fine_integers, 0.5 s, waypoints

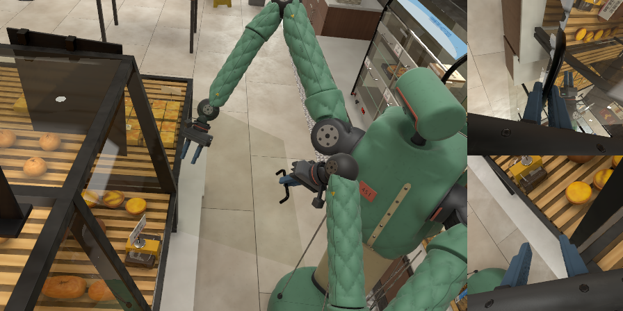R 390 -653 1048, 61 17 -77, 27 -96 0, 40. L 355 -235 1233, 8 -67 -73, 57 -57 59, 10. Camera 1068 126 2019, -57 -47 -67, -70 71 10
39002,-65345,104753,-28481,-3878,-10198,4024,35471,-23509,123332,22829,7543,-1944,979

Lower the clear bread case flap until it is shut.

35119,-71108,103686,-29240,-1857,-10147,4024,39730,-27624,112657,21281,6459,-758,0
